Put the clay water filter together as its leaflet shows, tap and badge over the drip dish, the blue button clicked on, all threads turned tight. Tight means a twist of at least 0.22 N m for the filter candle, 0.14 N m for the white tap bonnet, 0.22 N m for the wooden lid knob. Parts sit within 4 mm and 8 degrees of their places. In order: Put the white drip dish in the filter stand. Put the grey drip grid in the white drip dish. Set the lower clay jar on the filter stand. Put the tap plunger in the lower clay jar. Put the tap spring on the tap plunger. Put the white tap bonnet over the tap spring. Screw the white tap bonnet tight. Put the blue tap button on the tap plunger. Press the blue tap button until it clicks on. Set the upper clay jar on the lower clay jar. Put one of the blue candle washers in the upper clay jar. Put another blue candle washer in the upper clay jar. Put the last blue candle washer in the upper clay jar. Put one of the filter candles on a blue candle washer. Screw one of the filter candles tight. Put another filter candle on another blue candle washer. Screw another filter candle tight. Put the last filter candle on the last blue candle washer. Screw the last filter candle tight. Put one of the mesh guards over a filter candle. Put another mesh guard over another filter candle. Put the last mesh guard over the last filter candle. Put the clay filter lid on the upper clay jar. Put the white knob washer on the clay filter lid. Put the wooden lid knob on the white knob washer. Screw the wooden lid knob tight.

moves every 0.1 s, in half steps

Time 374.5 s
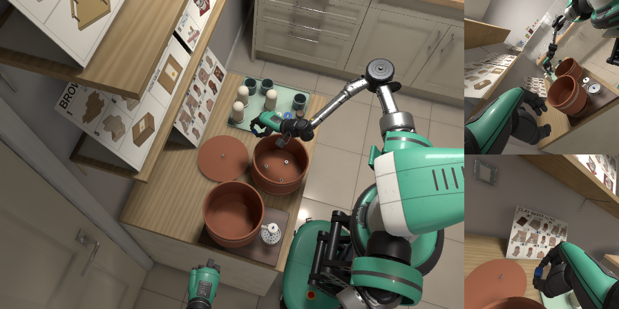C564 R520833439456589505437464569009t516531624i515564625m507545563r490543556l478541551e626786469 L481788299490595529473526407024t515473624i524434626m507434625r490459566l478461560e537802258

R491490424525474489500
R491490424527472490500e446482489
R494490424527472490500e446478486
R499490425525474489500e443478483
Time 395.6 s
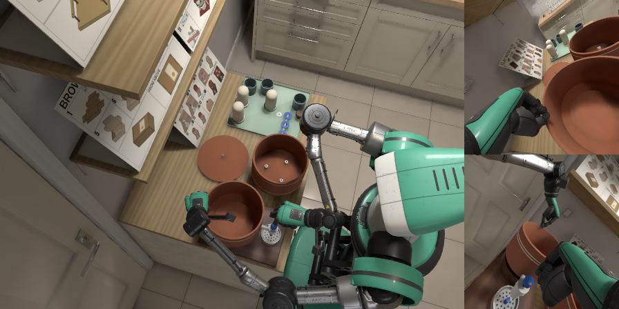C564 R535836351468594510410466528000t521544580i518548624m506544574r490540566l477538560e566785423 L473830362500600500508500400000t515453621i523450625m505452624r490458557l478458552e532811288

L499508501m499511493r500499498l500500499
Lt503475487i499517492r500499499
Li499518492
R496508501
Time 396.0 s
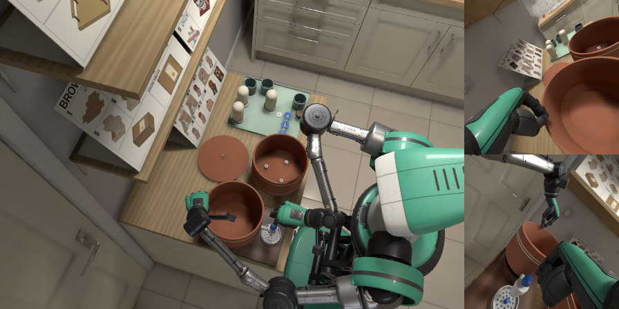C564 R536836351468594510410466528000t521544580i518548624m506544574r490540566l477538560e566785423 L473830362500600500508500400000t516453622i523448626m508452624r490457556l478458551e532811288

R496522504 Lt503475487i496517492m497511493
R499530504 Li494514493
R499530504e499504496
R499520501e499500496 Lm499512493
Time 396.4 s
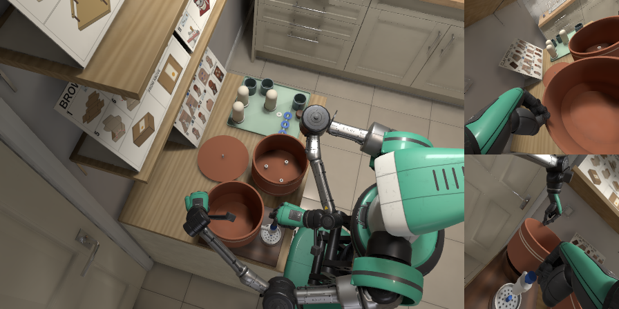C564 R535841352468594510410466528000t521544580i518548624m506544574r490540566l477538560e566786423 L473830362500600500508500400000t516451621i524450625m506452623r490457556l478458551e532811288

L497510500i495515493
R497502500
hold
Li496517492
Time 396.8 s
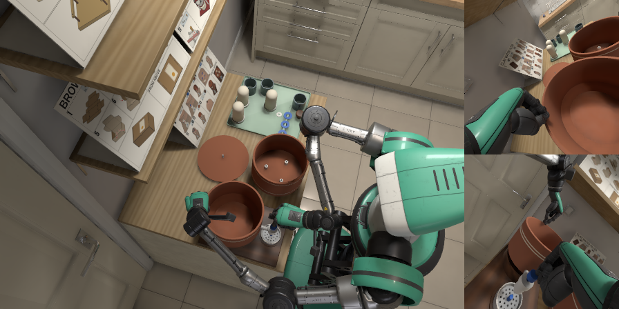C564 R535842352468594510410466529000t521544580i518548624m506544574r490540566l477538560e566786423 L473830362500600500508500400000t515451621i523448626m505453623r490457556l478458551e532811288

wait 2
R496502501
Lt503481489i497515493m500509495r500499499l500500499
Lt501489494i499511496m500505498r500499498l500499498
Lt500497498i500506498m500501500
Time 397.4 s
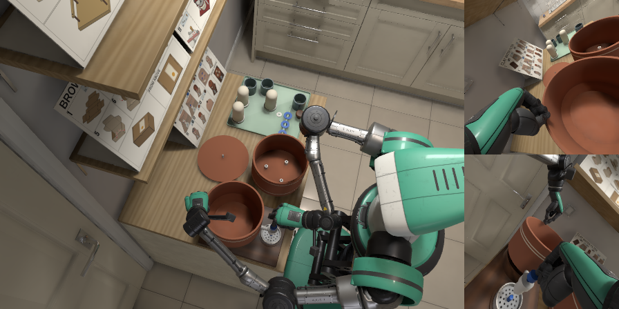C564 R535842352468594510410466529000t521544580i518548624m506544574r490540566l477538560e566787423 L473830362500600500508500400000t516451621i526450625m505452624r490456554l477457550e532811288

Lt501488494i496509496m499506497r499500500l501500500
Lt502478487i494514493m499511493r500500501l501501501
R499504501 Lt503477488
R497508500 Lr500500501
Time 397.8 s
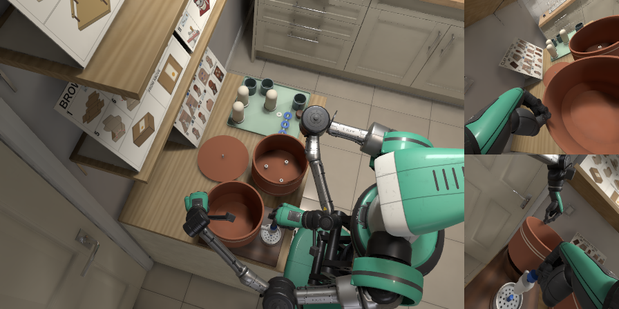C564 R535842352468594510410466529000t521544580i518548625m506544574r490540566l477538560e566787423 L473831362500600500509500400000t518451621i527451625m507453623r490456555l478458550e532811288

R499510501 Lm498510494
R500512500 Lt501478488
R499514501
R499514501 Lt502482490
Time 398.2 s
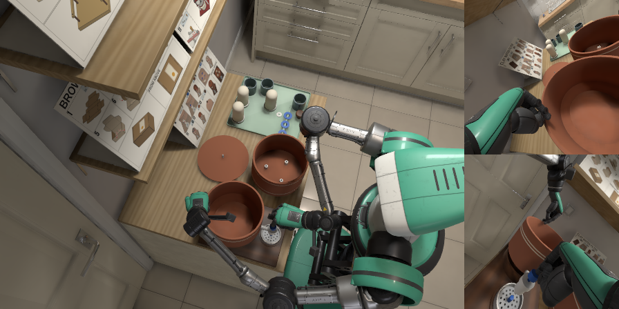C564 R534843352467594510411465529000t521544580i517549625m506544574r490540566l477538560e566787423 L473831362500600500508500400000t516444618i526454624m505459620r490456556l478458550e532811288

R499516501i500498499 L497506500t502488493i494511495m500503498l500500501
R500518500 Lt501493497i495509497m500501500r500501501
R500520500i500497499 L496508501t501498499i497508497m500498501l501501502
R500522503i500495499 Lt501504502i499506498m501494504l501500501
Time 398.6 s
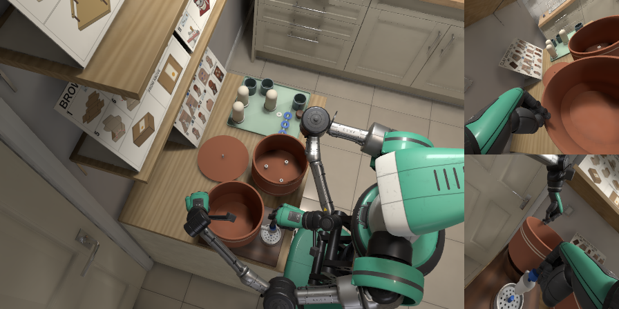C564 R535843352466594510411465529000t521544580i517552626m506544574r490540566l477538560e566787423 L473831362500600500508500400000t515444619i525452625m505459619r490457557l478458551e532811288

R499524501 L496510499t500508504i497503499m501492505r500501502l501501502
R499524501501500496500i501494498 Lr500501503l501501503
R499526501i500496499 Lt500507503i498505498r500501504
R499528501 Lt500507503m501493504l500501503
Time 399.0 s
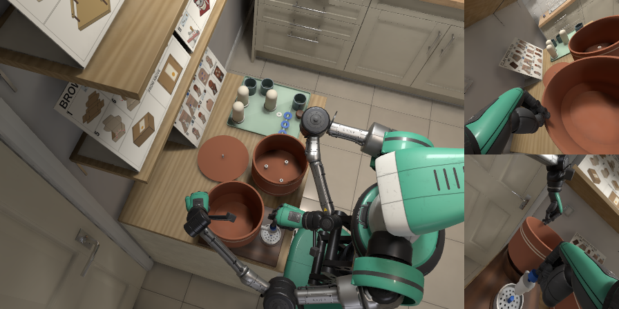C564 R535843352466593510411464529000t521544580i517549625m506544574r490540566l477538560e566788423 L473831362499600500508500400000t516445619i525450626m505459620r490458560l479460554e532811288

Lr500501502
R496502501500500500500i501494498 Lt499510504i498503499m501492505r500500501l500500501
R496502501500500497500 Lt499510503i499503499m500492505l501500499
Ri501494498 Lt498510503i499503499r500500499
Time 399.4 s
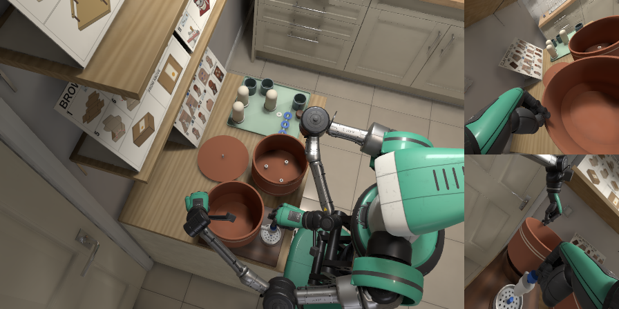C564 R534843352466593510411464529000t521544580i517547624m506544574r490540566l477538560e566788423 L473831363500600500508500400000t516446619i526450626m505459620r490459562l479460556e532811288

R500506500 Lr500500499
Lt497510503i499502499
Ri500498499 Li500502500m499492506
R500506500501500496500 Lt497510503l500499500
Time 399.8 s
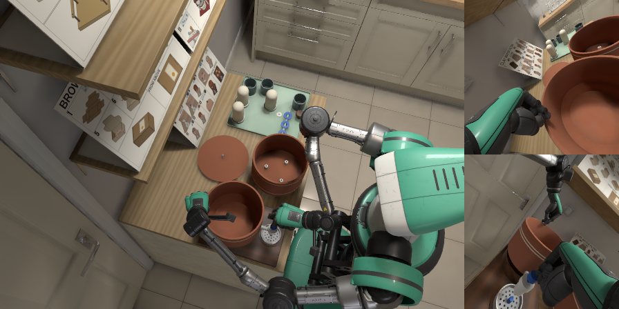C564 R534843352466593510411464529000t521544580i518545624m506544574r490540566l477538560e566788423 L473831363500600500508500400000t516446618i526451625m505459620r490459561l479460555e532811288

R500498500 Lt496510503
R500488500 L499510499t496507501i500502499m499493504
R500472500 Lr500500501l500500501
R500458500i500501500 Lt496507503m499492505
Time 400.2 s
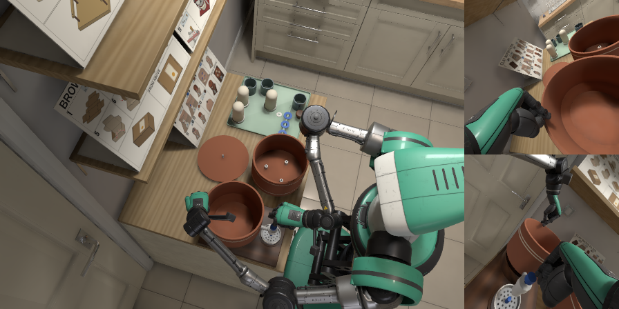C564 R535840352467594511411466529000t521543580i518544623m506544574r490540566l477538560e566787423 L473832363500600500508500400000t516447617i526453625m505460620r490459561l478460555e532811288

R500464500 L497508497t495510504i501499500m499491506
Lm499490506r500500499l501500500
Ri500502501 L497510497l501500499
Lt495510505
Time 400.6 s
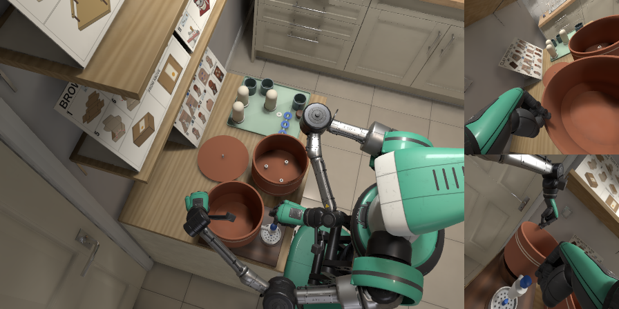C564 R535835352467594511411466529000t521543580i518545624m506544574r490540566l477538560e566785424 L473832363500600500508500400000t516447617i526453625m505460620r490459561l479460555e532811288

Li502498501
Ri499502501 Lt494509504i502499500m499491505
R497492500 Lt494509504m499492505r500500501l500500501
R497468500e503476503 L497512497i501500499
R497456500e504458501 Li501500499
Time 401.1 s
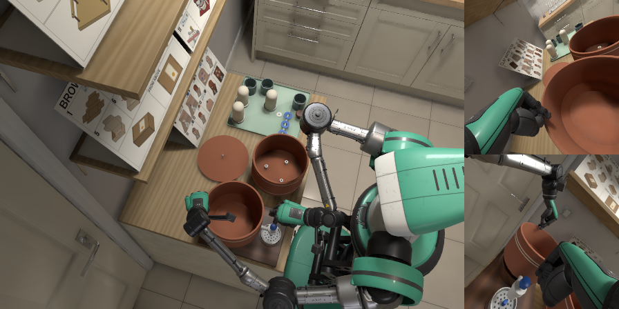C564 R535833352467594511411466529000t521544580i517546624m506544574r490540566l477538560e567783424 L473831363500600500508500400000t516447618i527452625m505459621r490459561l479460556e532811288

R497470500 L497510497t494509505i502500499r500500501
Li502499499
L497512497t494510505i502499499m498492505
Li502499498l500500501
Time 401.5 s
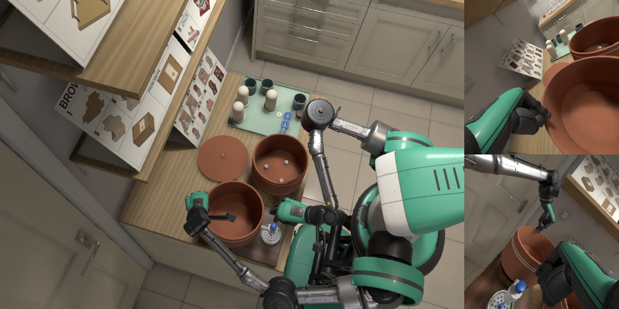C564 R535829352467594511411466529000t521544580i517546624m506544574r490540566l477538560e567779424 L473831363500600500508500400000t516446619i527451625m505459621r490459562l479460556e532811288

Rt500501501i500503501
Rt499500512i498515504 Lt494511504m499494503
Rt497486535i497535505 Lt494511504
Rt495459542i498549500l501500500
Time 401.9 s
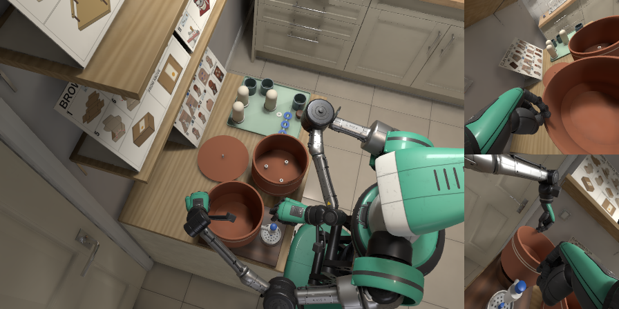C564 R535829352467594511411466529000t520543595i516562628m506544574r490540566l477538560e567780424 L473831363500600500508500400000t515446619i527450623m504455624r490459562l478460557e532811288

Rt496449529i500543496
Rt497459509i500528495l501501500
Rt499478498 Li501501499
hold
